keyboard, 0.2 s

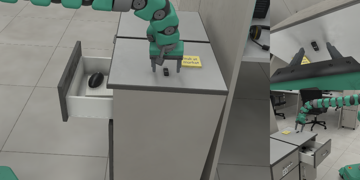R 137 545 844, 13 95 29, -99 9 12, 76. Camera 1263, 3 61 79, 100 -4 0

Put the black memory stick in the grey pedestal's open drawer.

> f2 w2 x34
